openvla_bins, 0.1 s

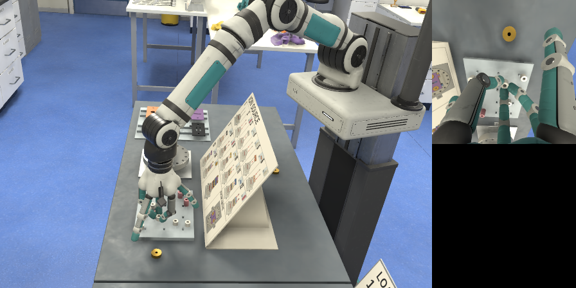R -148 185 1124, -8 86 50, -70 -41 58, 10, tips 0 -13 146, 100 -32 140, 8 11 146, -7 11 147, -98 -32 140. Base. Camera 793, 8 -86 -50

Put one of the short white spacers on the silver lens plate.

128 111 132 127 136 133 0 128 128 128 127 128 128 128 128 128 128 128 128 129 128 129 128 128 128
